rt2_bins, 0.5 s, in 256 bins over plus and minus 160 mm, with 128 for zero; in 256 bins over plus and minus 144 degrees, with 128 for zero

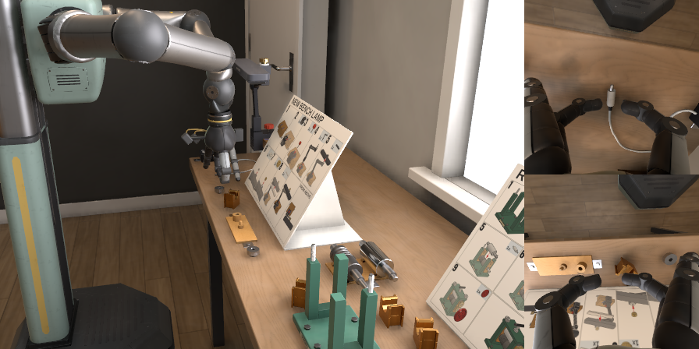R 414 -332 91, 0 1 -100, -5 100 1, 26, tips 0 -23 129, 23 98 133, 0 21 131, -23 102 129. L 457 -62 15, -1 0 -100, -8 100 0, 24, tips 0 22 129, 23 -98 133, 0 -20 131, -23 -103 129. Base. Camera 233 -1549 557, 22 91 -35, 97 -23 0

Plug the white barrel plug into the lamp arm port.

0 128 128 128 128 128 128 201 128 128 128 128 128 128 128 128 128 128 128 128 129 128 119 128 128 128 207 128 128 128 128 128 127 128 128 128 128 128 128 128 128 128
